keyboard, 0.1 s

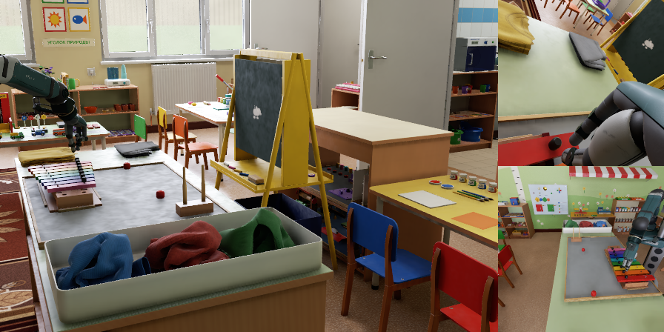R -603 408 1864, -7 100 3, 37 0 93, 0, tips 15 34 124, 16 56 126, 7 43 74. Base. Camera 534, 0 25 97, 100 0 0

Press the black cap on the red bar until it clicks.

> d1 f5 w4 k1 q1 l1 x1 thumb 0 1 0
